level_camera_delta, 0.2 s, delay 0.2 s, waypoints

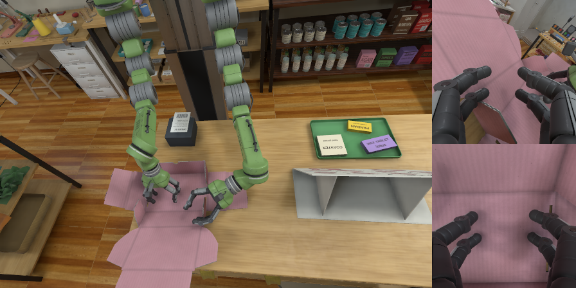R -316 806 309, 0 97 -26, -100 0 1, 70, tips 18 -43 146, 18 43 146, -18 43 146, -18 -43 147. L -180 733 221, -86 32 -40, -51 -42 75, 35, tips 18 26 147, 18 -25 147, -18 -30 147, -18 25 147. Base. Camera 829, -12 83 55, 99 14 0

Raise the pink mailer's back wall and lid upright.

R500525502495500500501t500500500i500500500m500501502r500493501 L500500521498506500509t500505500i500496500m500501499r500505500 B500500500
